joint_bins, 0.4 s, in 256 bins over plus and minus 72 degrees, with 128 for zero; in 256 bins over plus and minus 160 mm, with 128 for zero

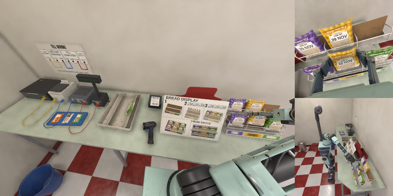R joints 69 63 16 53 23 50 -75, 502 -595 156, 59 -2 -81, -4 -100 -1, 90. Torso joints 437. Base. Camera 1 144 726, 71 8 -70, 12 -99 0

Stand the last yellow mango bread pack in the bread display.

130 131 129 132 129 123 123 201 128 128 128 128
